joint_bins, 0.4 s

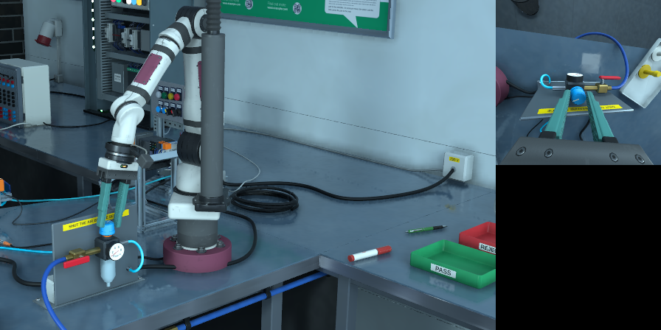R joints -54 -2 138 -13 38 93, 175 229 176, 15 15 -98, 69 69 22, 31. Camera -151 1929 770, 2 -97 -26, -100 -2 2

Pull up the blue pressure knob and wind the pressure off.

101 121 144 63 112 125 0
